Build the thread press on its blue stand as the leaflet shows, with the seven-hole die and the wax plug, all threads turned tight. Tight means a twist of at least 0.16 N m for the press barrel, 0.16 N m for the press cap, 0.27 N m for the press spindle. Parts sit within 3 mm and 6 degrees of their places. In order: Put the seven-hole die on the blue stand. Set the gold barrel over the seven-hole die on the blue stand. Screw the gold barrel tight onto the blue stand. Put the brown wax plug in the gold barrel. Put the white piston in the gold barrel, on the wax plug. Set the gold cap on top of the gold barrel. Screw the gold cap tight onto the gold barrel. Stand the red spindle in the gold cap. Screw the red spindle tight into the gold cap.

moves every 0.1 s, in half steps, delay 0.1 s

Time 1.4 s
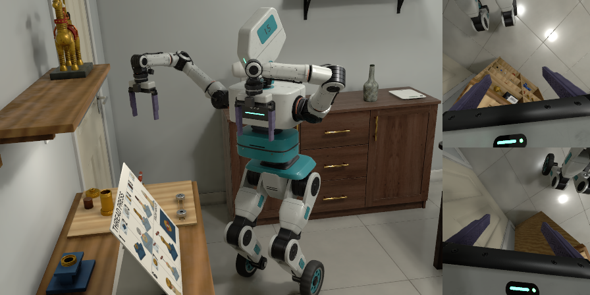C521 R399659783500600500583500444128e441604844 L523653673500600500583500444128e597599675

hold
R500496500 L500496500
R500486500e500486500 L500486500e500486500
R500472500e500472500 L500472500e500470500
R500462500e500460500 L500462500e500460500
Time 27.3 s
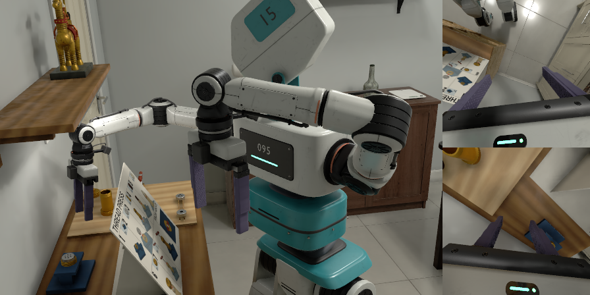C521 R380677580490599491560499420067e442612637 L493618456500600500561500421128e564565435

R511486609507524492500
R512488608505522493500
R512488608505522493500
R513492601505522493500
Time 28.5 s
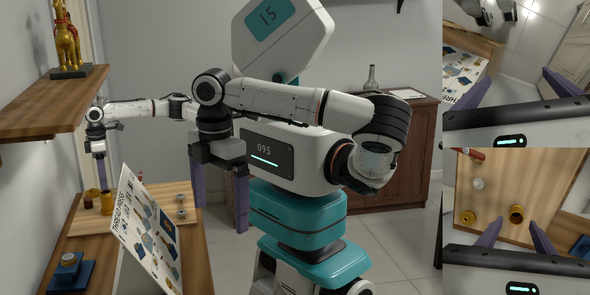C521 R384674626500600499529500404067e455612651 L493618456500600500561500421128e564565435

R501534502
R501542502
R502544499
R502542499
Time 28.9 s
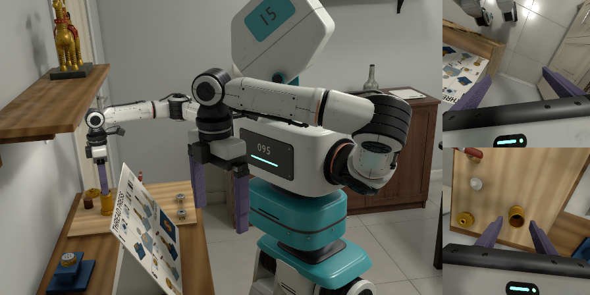C521 R384680627500600500529500404067e456612651 L493618456500600500561500421128e564565435

R500536500
R498528501500500500500
R500520500
hold
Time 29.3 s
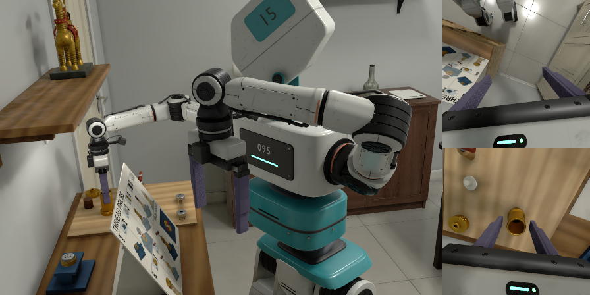C521 R385688627500600500529500404067e455613651 L493618456500600500561500421128e564565435

R500502500
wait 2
R500500500500500500460
R500500500500500500460
R500500500500500500460
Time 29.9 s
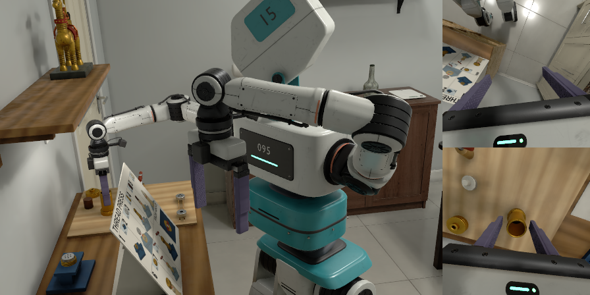C521 R385689627500600500530500404067e455613651 L493618456500600500561500421128e564565435

R500500500500500500460
R500500500500500500460
R500500500500500500490
R499496498500500500490
R499484494500496500490
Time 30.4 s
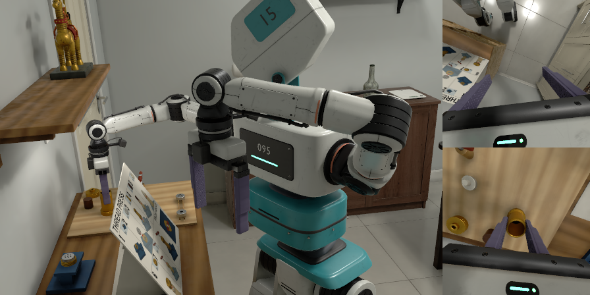C521 R385689627500600500530500404042e455613651 L493618456500600500561500421128e564565435

R498470480500490500500
R495464450500472500500
R490464421500452500500
R486466402500442500500
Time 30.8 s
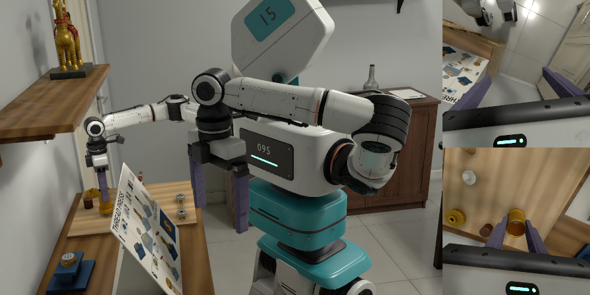C521 R384684621500600500539500408042e454613649 L493617456500600500561500421128e564565435

R487466395500438500500
R489468394500436500500
R490472393500438500500
R491476395500438500500
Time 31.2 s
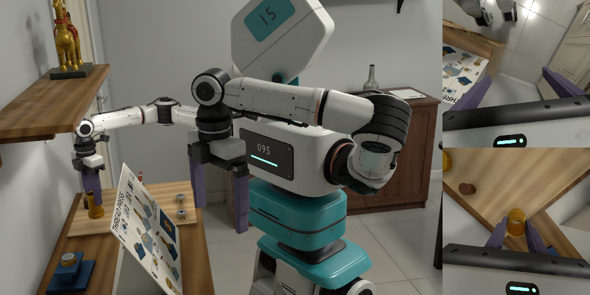C521 R381677599500600500577500436042e444613640 L493618456500600500561500421128e564565435

R493478394498438501500e460492437
R495480393498438501500e461488435 Le502496499
R497482392500438500500e463492427
R498484391500436500500e465496421
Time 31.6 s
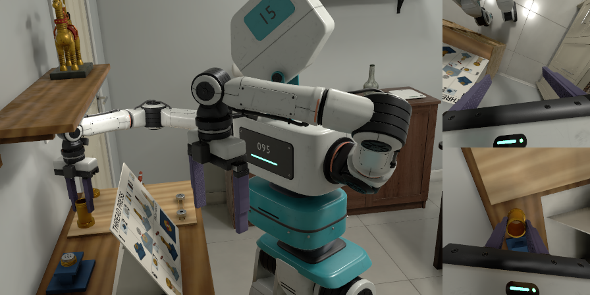C521 R380673575500600500598500479042e435611626 L493618456500600500561500421128e564564435

R498484391498436501500e471492420
R499486393498438501500e477488419
R500486394498440501500
R502490405498446501500
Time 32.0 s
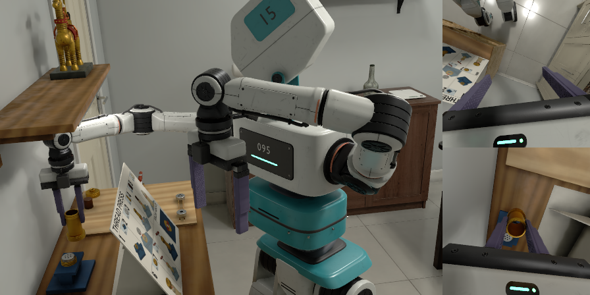C521 R379670552501600500596499527042e428610608 L493618456500600500561500421128e564564435

R500496422499456503500
R499506450499470503500
R500510472500482500500
R500508488500492500500
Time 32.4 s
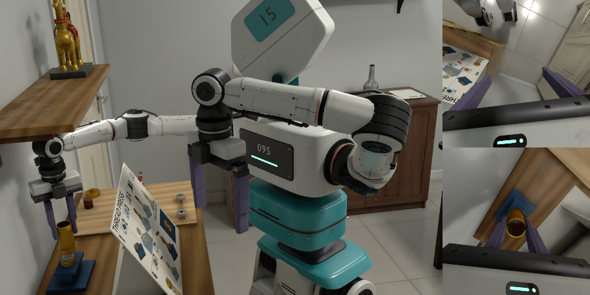C521 R379670534500600500582500557042e426609593 L493618456500600500561500421128e564564435

hold
hold
hold
hold
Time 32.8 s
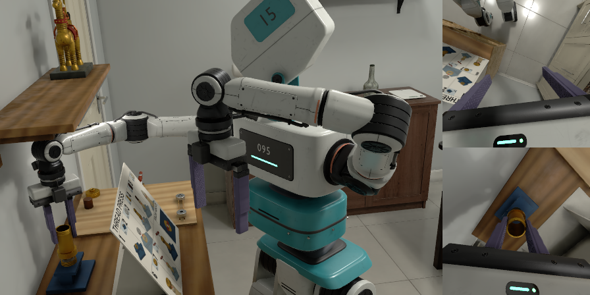C521 R379671533500600500580500560042e426610591 L493618456500600500561500421128e564564435

hold
R501502502
R499504503499500498500
R499506503
R500508500
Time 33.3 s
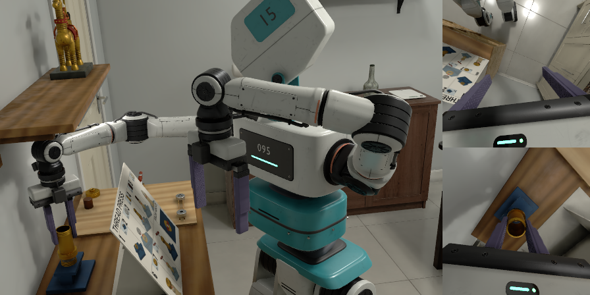C521 R379672533500600500580500560042e426610592 L493618456500600500561500421128e564565435

R502508499
R500506500
R500506500
R500506500
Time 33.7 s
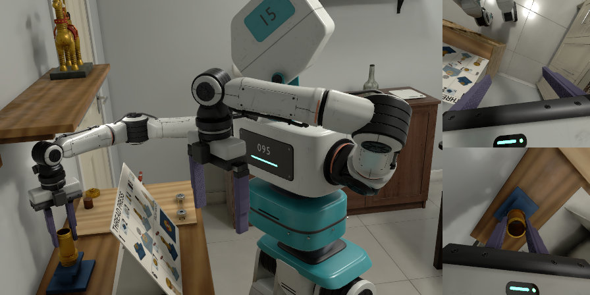C521 R379674533501600500580500560042e426611592 L493618456500600500561500421128e564565435

R500506500
R501506502
R503504501
R503502501
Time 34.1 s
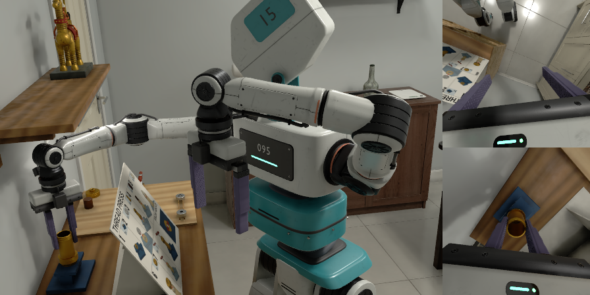C521 R379676533500600500580500560042e426612592 L493618456500600500561500421128e564565435

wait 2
R503502501500520500500
R503502501502548499500
R503502501502576499500e500498500
R503502501502596499500
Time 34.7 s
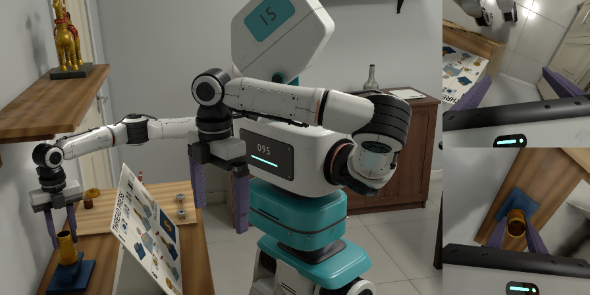C521 R379676533500600500589500546042e426612592 L493618456500600500561500421128e564565435

R503502501502606499500
R503502501502608499500e498500501
R503502501502608499500
R503502501502610499500
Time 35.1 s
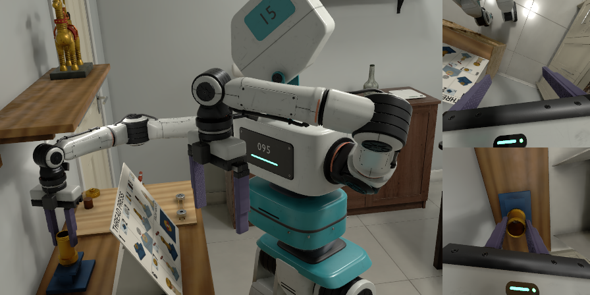C521 R379676533500600500596500471042e426612592 L493618456500600500561500421128e564564435

R503502501502610499500e499498498
R503502501502608499500
R503502501501608497500
R503502501501608497500
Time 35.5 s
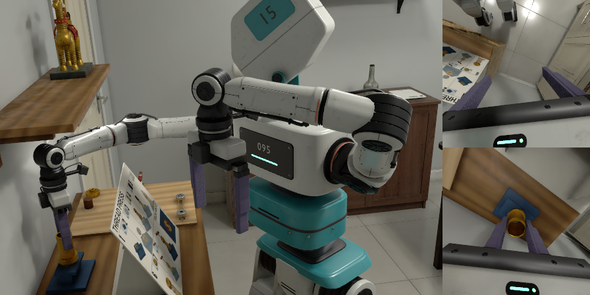C521 R379676533500600500543500410042e426612592 L493618456500600500561500421128e564564435

R503502501501608497500e499498498
R503502501499608498500
R503502501499610498500
R503502501499610498500e500500500 Le501500502
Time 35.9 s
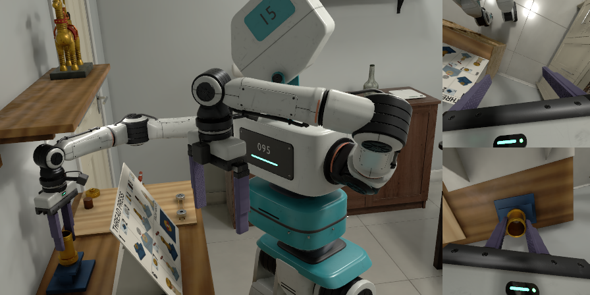C521 R379676533499600500464500407042e426612592 L493618456500600500561500421128e564564435

R503502501499608498500
R503502501499608498500
R503502501499608498500e498502501
R503502501499602498500
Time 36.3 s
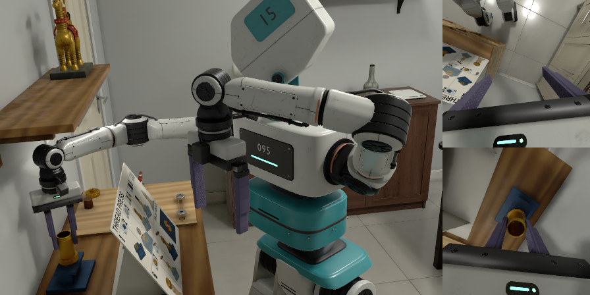C521 R379676533500600500407500464042e426613591 L493618456500600500561500421128e564564435

R503502501499564498500
hold
hold
hold
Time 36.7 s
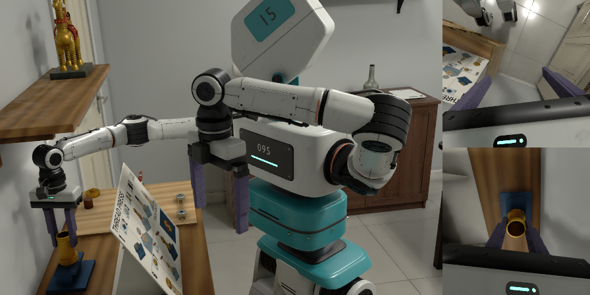C521 R379676533500600500401500511042e426613591 L493618456500600500561500421128e564564435

R500498500500500500500
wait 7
R500500500500500500510
R500500500500500500509
hold
hold
R500500500500488500500
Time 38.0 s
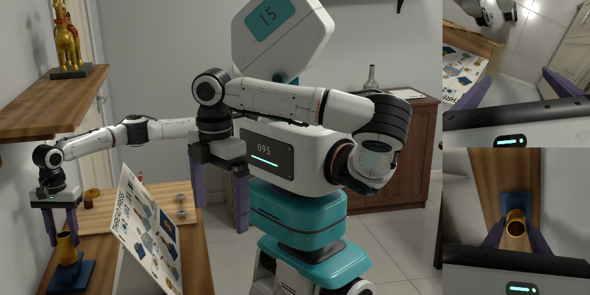C521 R379676533500600500401500512052e426613591 L493618456500600500561500421128e564564435

R503500501499446498500
R505502502499406498500
R503502501500390500500
R500500500500386500500e499496503
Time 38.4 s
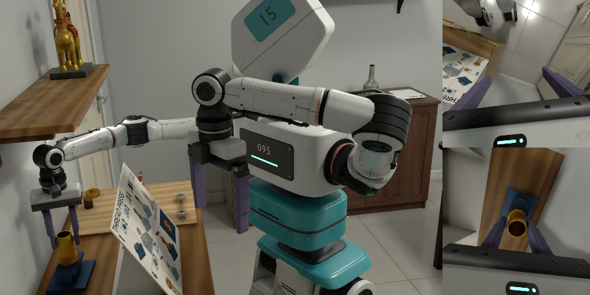C521 R380676533500600500407500464051e426613591 L493618456500600500561500421128e564564435

R500498500500386500500
R498496501500386500500
R498498501500386500500
R498500501500386500500e499496503
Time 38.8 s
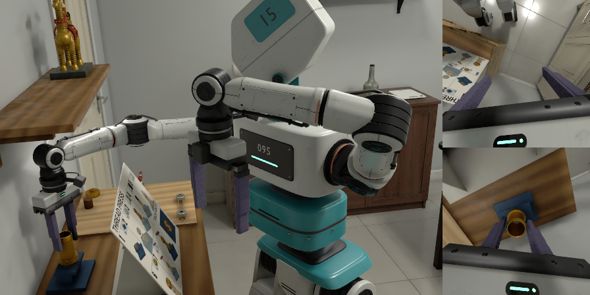C521 R380676533500600500467500405051e426613592 L493618456500600500561500421128e564564435

R501500502500386500500
R500500500500386500500
R500500500500386500500
R500500500500386500500e499494498 Le498500501
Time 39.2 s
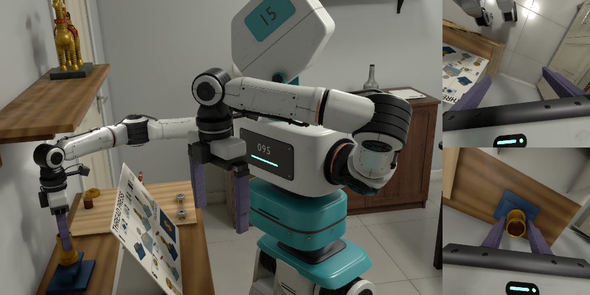C521 R380676533500600500551500414051e426613592 L493618456500600500561500421128e564564435

R500500500500386500500
R500500500500386500500
R500502500500386500500
R500500500500386500500e497498499
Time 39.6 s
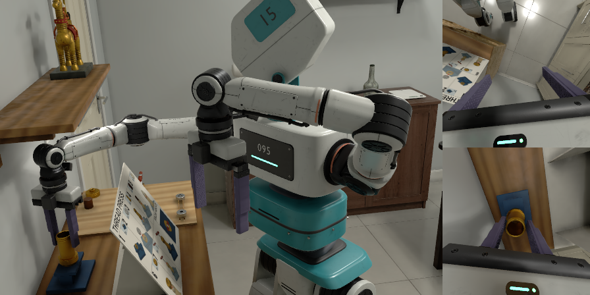C521 R380676533500600500599500483051e426613592 L493618456500600500561500421128e564564435

R500500500500386500500
R500498500500398500500
R500500500500440500500
R500500500500480500500
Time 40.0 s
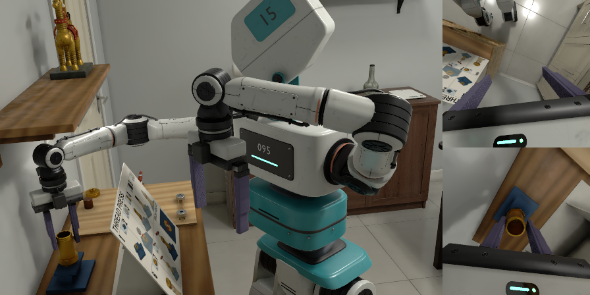C521 R380676533500600500582500557051e426613592 L493618456500600500561500421128e564564435

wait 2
R500500500500500500460
R500500500500500500460
R500500500500500500460
R500500500500500500460
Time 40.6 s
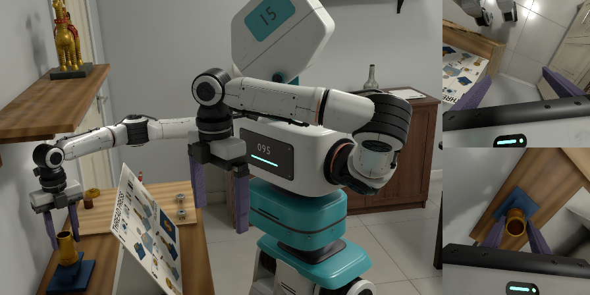C521 R380676533501600500580500560046e426613592 L493618456500600500561500421128e564564435

R503500501500500500490
R501500502500500500490
R501500502500512500490
R501500502500554500500e498496501
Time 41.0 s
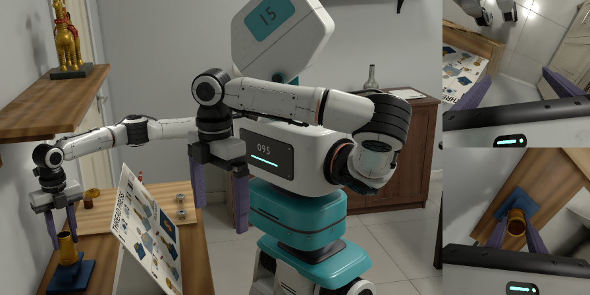C521 R379676533500600500580500559042e426613592 L493618456500600500561500421128e564564435

R503500501500594500500
R504500503500612500500
R504500503500616500500e499498503 Le501500502
R504500503500616500500
